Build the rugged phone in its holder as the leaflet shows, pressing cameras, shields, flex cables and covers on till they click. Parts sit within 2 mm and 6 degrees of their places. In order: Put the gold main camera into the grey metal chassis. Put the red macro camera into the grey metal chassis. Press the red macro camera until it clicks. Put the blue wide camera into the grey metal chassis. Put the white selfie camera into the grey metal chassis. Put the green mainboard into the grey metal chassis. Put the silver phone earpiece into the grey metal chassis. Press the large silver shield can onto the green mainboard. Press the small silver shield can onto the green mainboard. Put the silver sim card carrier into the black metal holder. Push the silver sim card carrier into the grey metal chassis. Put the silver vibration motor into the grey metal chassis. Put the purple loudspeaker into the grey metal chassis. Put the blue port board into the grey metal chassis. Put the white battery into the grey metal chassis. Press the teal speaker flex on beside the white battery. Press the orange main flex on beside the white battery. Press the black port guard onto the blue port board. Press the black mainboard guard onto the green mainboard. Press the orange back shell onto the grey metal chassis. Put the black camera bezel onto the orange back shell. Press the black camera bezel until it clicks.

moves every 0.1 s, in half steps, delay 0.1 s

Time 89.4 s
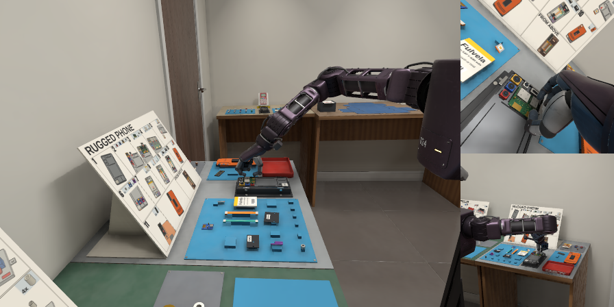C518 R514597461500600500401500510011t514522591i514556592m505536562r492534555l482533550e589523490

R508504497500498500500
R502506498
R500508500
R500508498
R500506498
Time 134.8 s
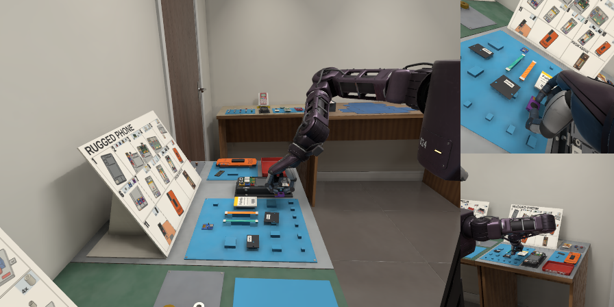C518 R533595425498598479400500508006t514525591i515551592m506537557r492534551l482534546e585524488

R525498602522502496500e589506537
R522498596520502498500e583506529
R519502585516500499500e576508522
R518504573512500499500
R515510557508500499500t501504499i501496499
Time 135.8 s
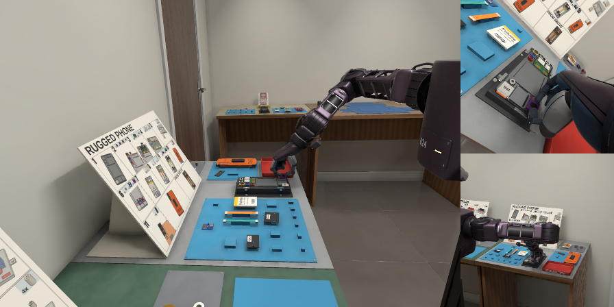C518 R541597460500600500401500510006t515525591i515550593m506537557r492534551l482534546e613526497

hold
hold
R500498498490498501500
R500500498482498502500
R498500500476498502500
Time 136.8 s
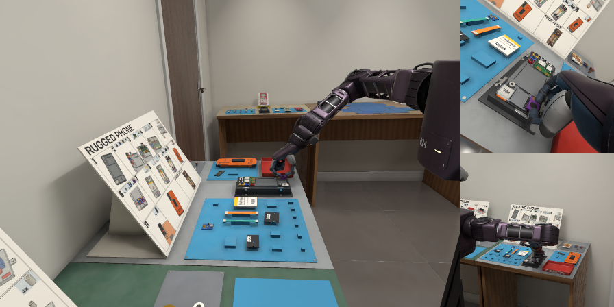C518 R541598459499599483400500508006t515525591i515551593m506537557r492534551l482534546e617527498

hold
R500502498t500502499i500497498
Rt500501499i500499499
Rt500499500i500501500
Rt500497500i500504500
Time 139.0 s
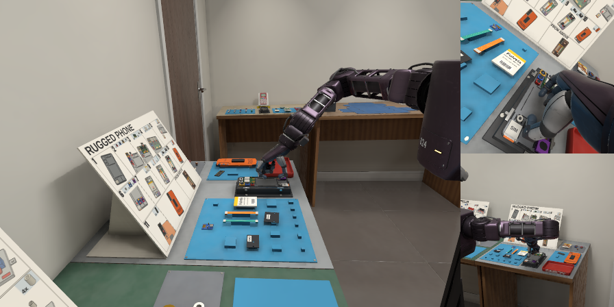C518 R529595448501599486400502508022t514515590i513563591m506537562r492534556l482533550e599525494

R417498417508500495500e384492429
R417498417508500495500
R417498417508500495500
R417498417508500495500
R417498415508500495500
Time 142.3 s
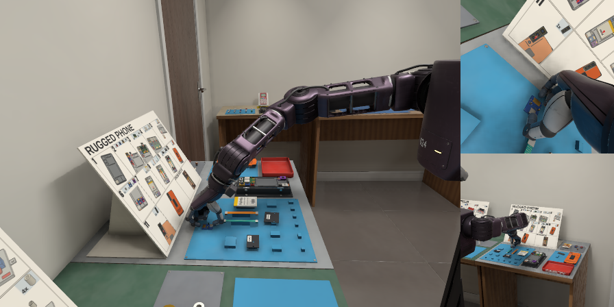C518 R481606402511599500401511509018t514518590i514560591m506537562r492534556l482533550e549534439

hold
Rt500497500i501495500
Rt500500499i500498499r500500499
Rt500502499m500500498r500500497l500500498
Rt500505499i500499499m500500497
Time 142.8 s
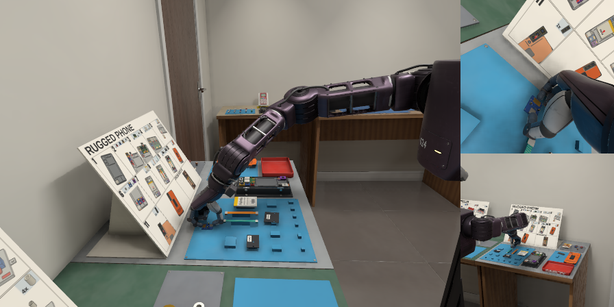C518 R481606402511599500401511509016t514518590i514555592m506537562r492534555l482533550e550534439

hold
Ri500496499m500500497r499500498l501501498
Rt500502500
Rm500500498r500501498
hold
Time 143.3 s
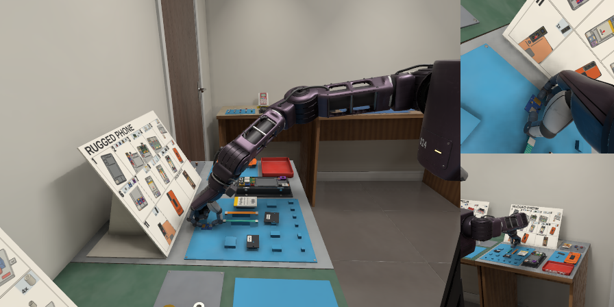C518 R481605402511599500401511509014t514520591i514557592m506537557r491534551l482534546e550534439

R502498498
R502494498
R502486498
R502472500
R508458505
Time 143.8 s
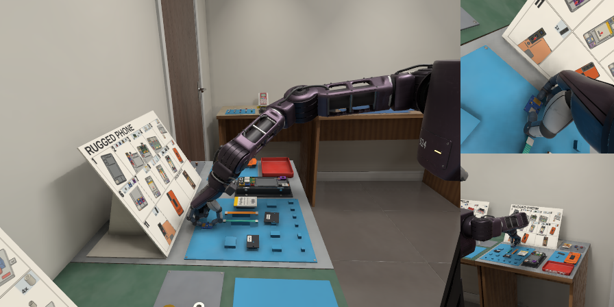C518 R481604402511599500401511509014t514520591i514557592m506537557r492535551l482534546e549533440

R519448514e509456537
R539452531e515450557
R558466549
R573482562
R582494569
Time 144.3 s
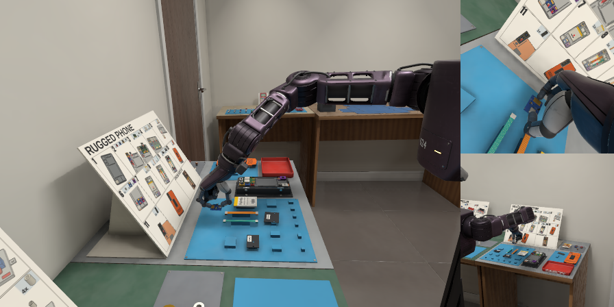C518 R489594409510599500401510509014t514520591i514557592m506537557r492535551l482534546e552524450

R586498573
R588500573e559484587
R586500573e565484583
R588500573
R586500573
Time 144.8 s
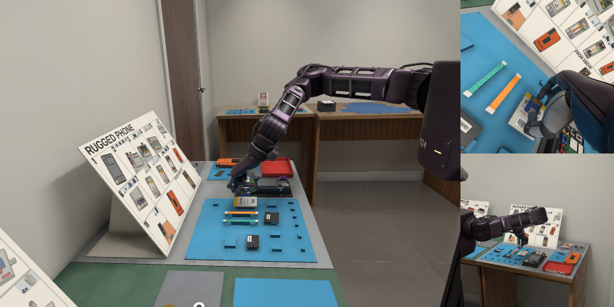C518 R509594427510599500401510509014t514520591i514557592m506537557r492535551l482534546e566520472

R587502575
R584502573
R580500568
R573500560
R565502553
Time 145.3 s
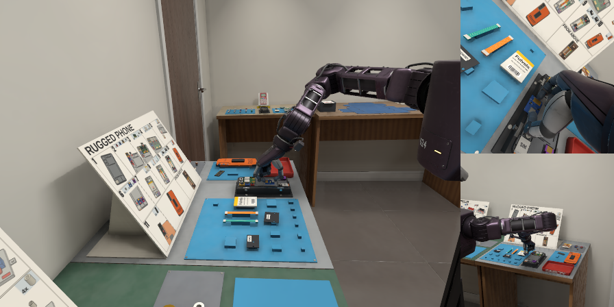C518 R530594444510599500401510509014t514520591i514557592m506537557r492535551l482534546e587521489

R552508542
R537516531
R524516518
R511512507
hold
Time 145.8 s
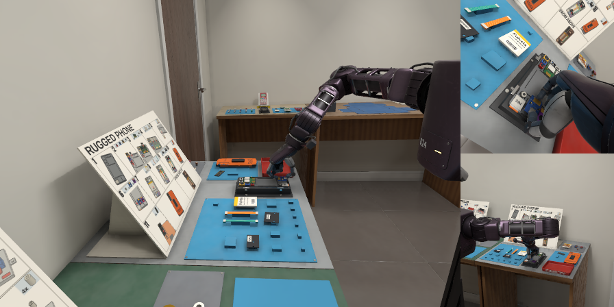C518 R540596453511599500401511509014t514520591i514557592m506537557r492535551l482534546e602523495

hold
hold
hold
R500502500488498499500
R500504500480496500500
R500506502482498500500
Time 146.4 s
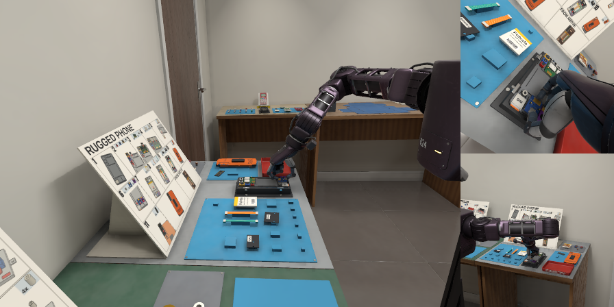C518 R540597453511599498401511508014t514520591i514557592m506537557r492535551l482534546e603524495

R500506500
hold
R500504496i500498499
Rt500501500i500499500
Rt500499500i500501500
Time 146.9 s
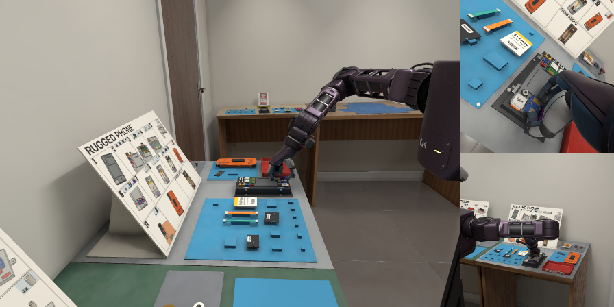C518 R540598453511599490401512506014t514520591i514557592m506537557r492535551l482534546e605524496

Rt500496500i500503500
Rt499495500i499505500
Rt499497500m500500503r500500502l500500501
Rm500500504l500499502
Rt500501499m500500504r500500502l500499503
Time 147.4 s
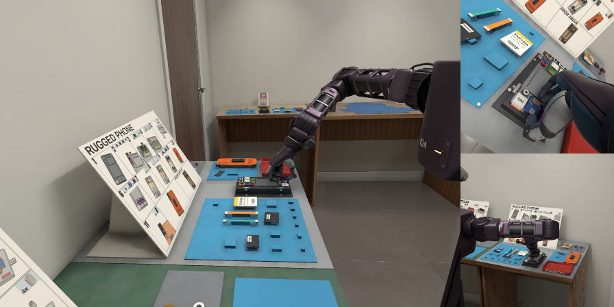C518 R540599453511599490401512506021t513516591i514561592m506536557r492535551l482534546e605524496

Rr500500502
Rm499500502
Rl500500501
Rm500500501r500499501
Rl500500501
hold
R502494498r500500501
R502484498
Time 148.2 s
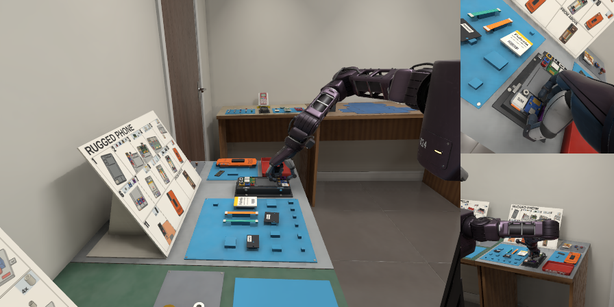C518 R540599453511599490401512506020t513516590i514562592m505536562r492534555l482533550e605524496

R502474498
R500470498
R500476498
hold
hold
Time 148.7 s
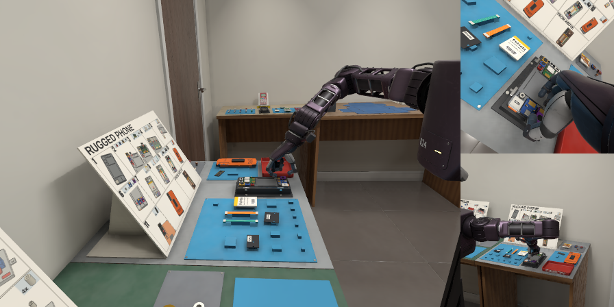C518 R540594453511599490401512506020t513516590i514562592m505536562r492534555l482533550e607523496

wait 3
Rt500500501i500501501
Rt501496507i500507508m499501510
R500498498t501487513i501517513m498512529
Rt501478512i504522510m499531539
Rt499478506i506518504m501548531
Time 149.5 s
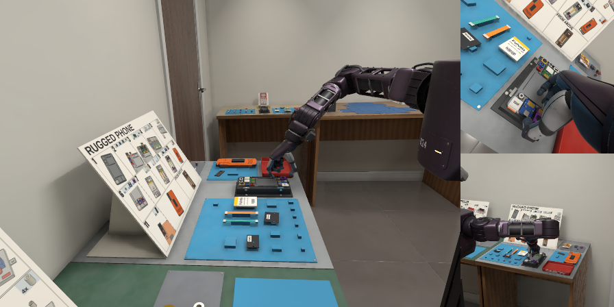C518 R540593453511599490401512506038t514508601i514576603m504541583r492534555l482533550e607523496

Rt499487501m501537514
Rt499494498i503503499m501523501
Rt499498499m501510499
hold
Rm500503500
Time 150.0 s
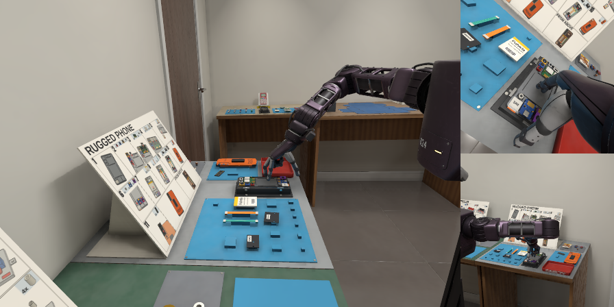C518 R540593453511599490401512506081t513490603i519586605m505588605r492534555l482533550e607523496

hold
Rt500507501i500498500m500495500
R493494493500494500500t500517501i500490500m500488500
R485488485500486502500m500488500
R474488476502476502500t500506500i501494499m500488500
R467492471502466504500t500504500m500495500
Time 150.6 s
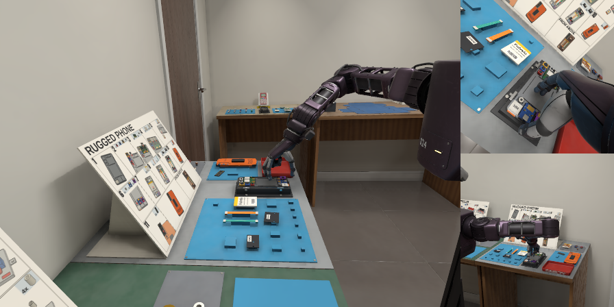C518 R538592451511599491401511501059t513505604i519576606m505578605r492534555l482533550e605522496

R463496469502460504500i500496500m500495500
R465498471500458504500m500498500
R470500474500458504500t500503500i500501500m500499500
R474500476502458504500t500500501i500499500m500499500
R474498476502458506500
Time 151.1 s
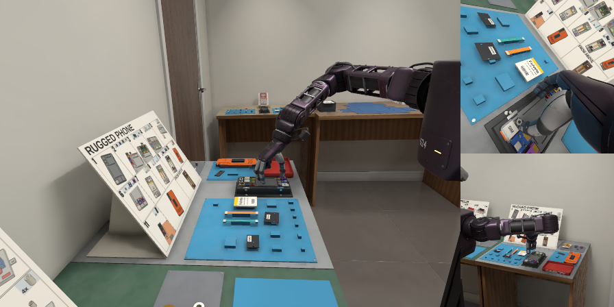C518 R530591445511599496406509468052t513508604i520574606m505572605r492534555l482533550e597520493

R474498476501458506500t500499500e473504488
R474498478501458506500e477510490
R476500478500458504500
R478500478500458504500
R476498478500458504500
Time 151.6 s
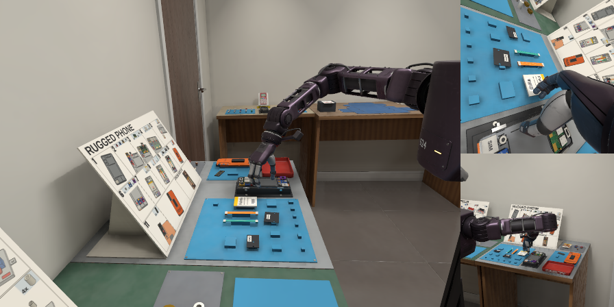C518 R523591440508600500422506438052t513507605i520572606m505571605r492534555l482533550e589521490

R476500478498456504500
R476500478498458504500
R476500478499458506500
R476498478501458506500
R474500476498458504500
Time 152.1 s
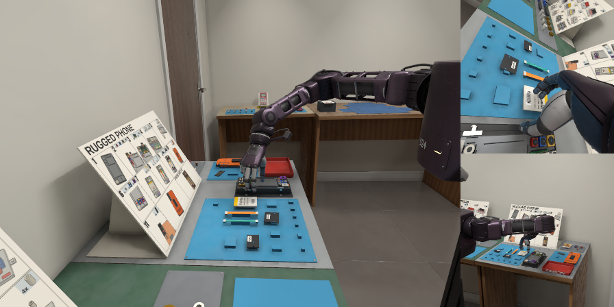C518 R517591436504600501448503415052t513507604i520572606m505571605r492534555l482533550e581526485

R472502474498458504500
R470508472498458504500
R470512472498458504500e452520454
R476522476498464502500
R483530483498472502500
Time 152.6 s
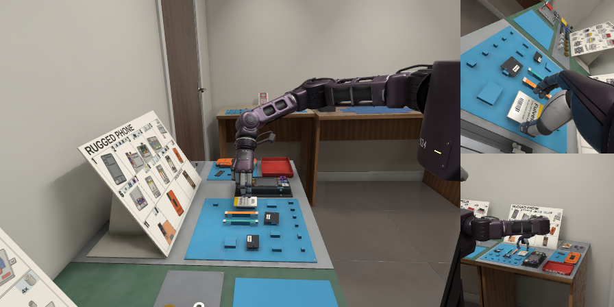C518 R509593430501600500481500402052t513507604i520572606m505571605r492534555l482533550e571532477

R493528493500482502500
R498514496
hold
hold
hold
R500502498
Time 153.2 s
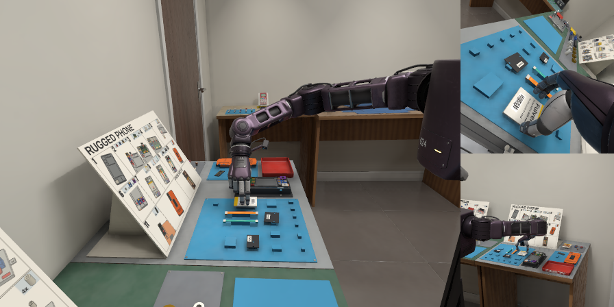C518 R508598428500600500491500400052t513507604i520572606m505571605r492534555l482533550e567535472

R500506498
R502508496
R502510496500502502500
R502508498
R502506500
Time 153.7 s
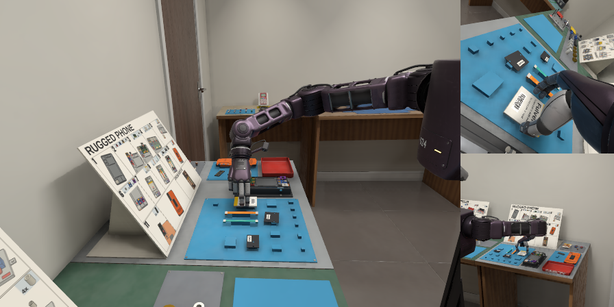C518 R508599428500600500491500400052t513507604i520572606m505571605r492534555l482533550e567536471

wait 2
Ri500496500m500495500
hold
Rm500500499
Rt500506500i500500499m500499500
Rt500510500i500499500m500497500r500500498l500500498
hold
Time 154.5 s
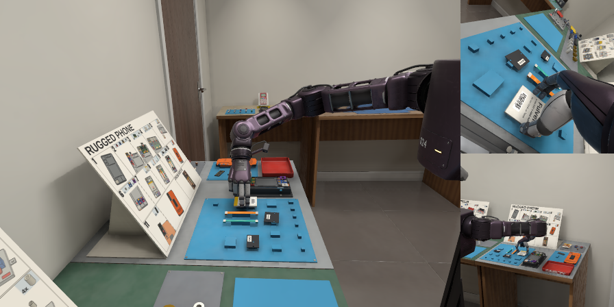C518 R508600428499600500491500400051t513507604i520570605m505570605r492534555l482533550e567537472

Ri500496500m500495499r500500497
Rt501508499l501500498
Rt501507499i500496499m500495499r499500498
Rt501508499i500496499m500495499r499500498l500501498
R502502498t501509499i500496500m500494499
R502498498t501510499r500501498l500500498
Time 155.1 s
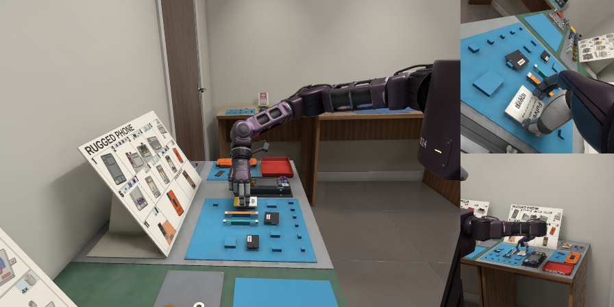C518 R508600428499600500490500400042t512512604i520566605m505568605r491534551l482534546e567536472

R502490498t501512499i499496500m500493499r500501498l500501498
R502478500
R508464505
R518456519t501512498m500492499r500501498l500501499
R529460538
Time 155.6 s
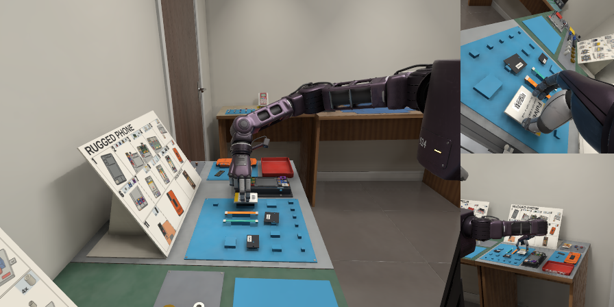C518 R508595429499600500491500400041t512513605i519566605m505568605r491535549l482535544e568535473

R543472557e544478546
R552486568e554484550
R554494574e556490547
R552498566
R545502558
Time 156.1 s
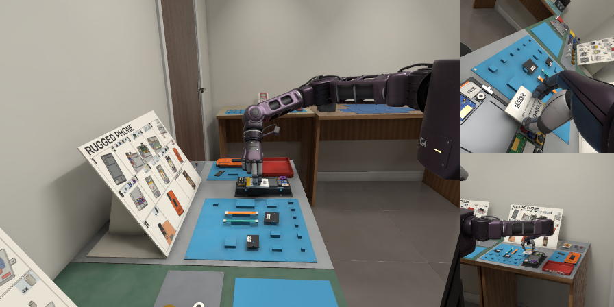C518 R519591444499600500490500400039t513514604i519562605m506569606r491536547l481535543e579530483

R536504549
R527510536
R518512521
R509508507
R504502502
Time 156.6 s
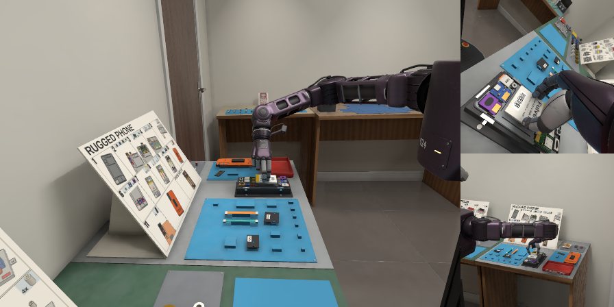C518 R526593453499600500491500400038t513514604i519562605m506569606r491536547l481535543e588531489

hold
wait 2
R500500500498500494500
R498504502495500488500
R498506502
R500506498
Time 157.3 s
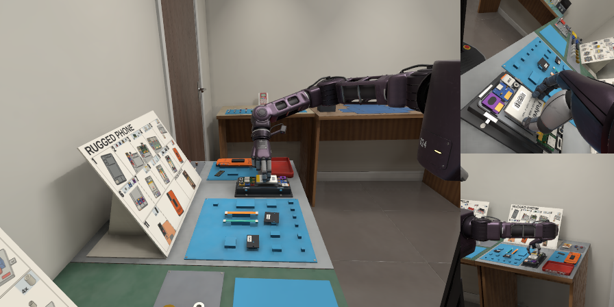C518 R526593454503600498490498400038t513514604i519562605m506569606r491536547l481535543e587532488

R502506498
R502504498
R502504498
R500504498l500500499
Rt500507499i500502500m499493498r500500501l501499501
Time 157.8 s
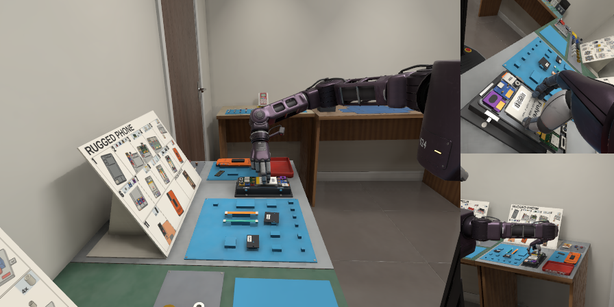C518 R526595454505600497490498400038t513514604i519562605m506569606r491536547l481535543e586533488

Rt500499500i501506501m500498499r500499504l501499503
Rt500494500i501508501m500501499r500499505l501497505
Rt500493500m500502499l500498505
Rt500493500
Rm500501500r500500502
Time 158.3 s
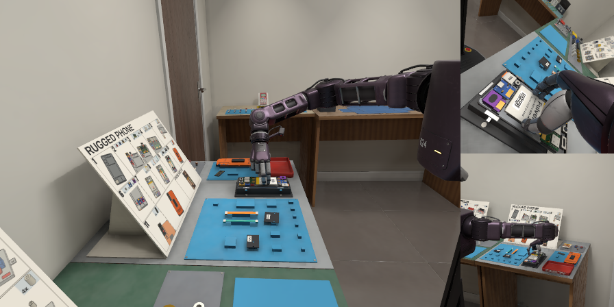C518 R526595454505600498490498400046t513511604i520569606m506570605r492535552l482533548e586533488

R502498498t500499500l501500501
Rr500500502
Rt500501500
Rr500499501
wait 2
R502488498
R502478498
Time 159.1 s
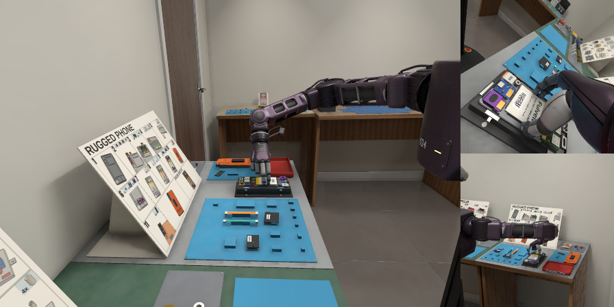C518 R526595454505600497490498400050t513508604i520570606m505571605r492534555l482532550e586533488

R502470498
R502472498
R502480498
R500490498
hold
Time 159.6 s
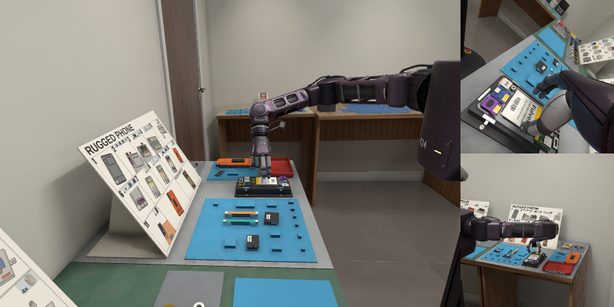C518 R526590454504600498490498400050t513508604i520570606m505571605r492534555l482532550e587531488

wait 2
Ri500502500m500499500
Rt500496501i498506501m499491498
Rt500489501i496512500m499473482
Rt500485499i495515498m499469467
Rt500487498i495512497m500479464
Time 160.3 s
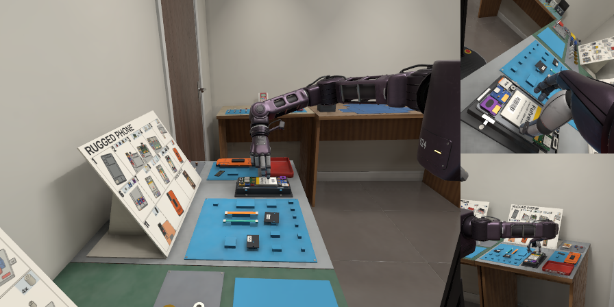C518 R526590454505600497490498400052t513503605i518577606m505558600r492534555l482532550e587531488

Rt500492498i498507498m501492476
Ri498503499m501498490
Rm500499496
hold
Rm500500499
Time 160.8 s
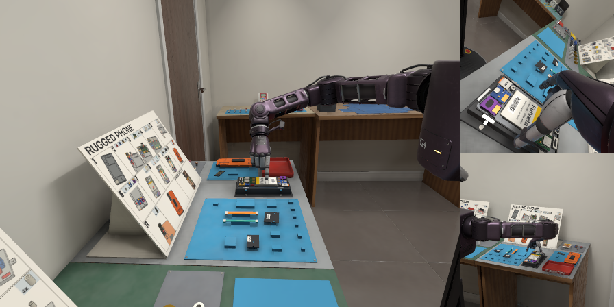C518 R526590454505600497490498400060t512490603i513589604m505536563r492534555l482532550e587531488

hold
R500496496t500506501i499492501
R495490488t500512498i499484493
R486486473t500515491i500484489e485490491
R472490452500502500500t500513488i501489488e468492481
R458496433t500510489i501491493e455496470
R447500416502504502500t501511494i501490498e442500459
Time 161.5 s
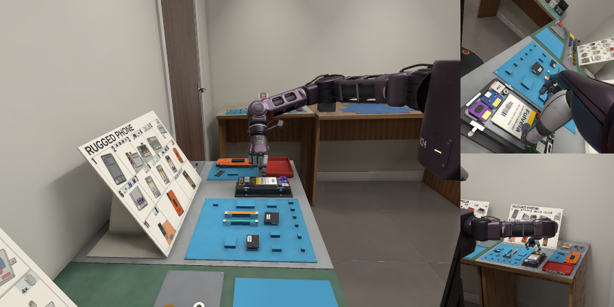C518 R523588450504600497490498401034t513506596i513570594m505536562r492534555l482532550e584530487

R440500405t501510497i501489499e433502447
R435498399502504504500t502512499i501495500e431504440
R433498395500504504500t501508500i501495500e432504431
R433496395500506504500t499499500i500499499e438502427
R435500395500506504500t499493500i500499500e439504419
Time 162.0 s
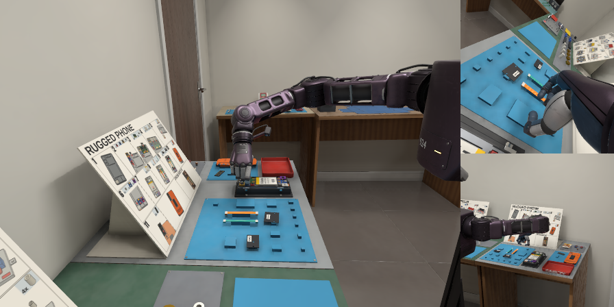C518 R508588428503600499487499401013t514522591i514558592m505536562r492534555l482532550e568530474

R437508399502504504500t500499500i500498500e442510411
R444520408502504504500t501503500e452518412
R456540429e465530421
R472554454t500504500i500499500e479538440
R488558479500502502500t500501499i500497499m500500499e493538464
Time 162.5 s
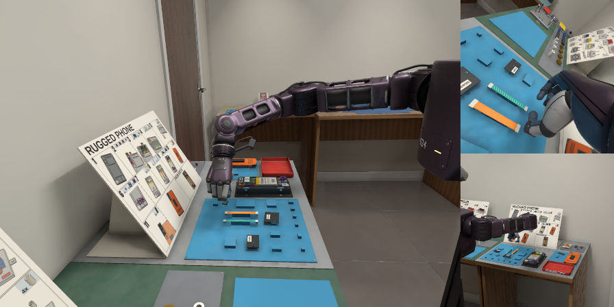C518 R494591406502600500484500401012t514521591i514556591m505536562r492534555l482532550e554533453

R495548492t500499500i500499500e500530480
R500528498t500500499i500499500
Rt500501500i500501500m500500501
Ri500499500
Ri500501500
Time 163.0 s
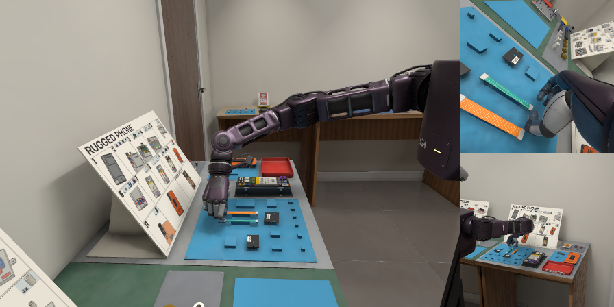C518 R492601404501600499483500401010t514523590i515554591m505536562r492534555l482532550e553539447

Rt500501500
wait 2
R502502498
R502506498502500502500
R502508498
R502508498
R502508498
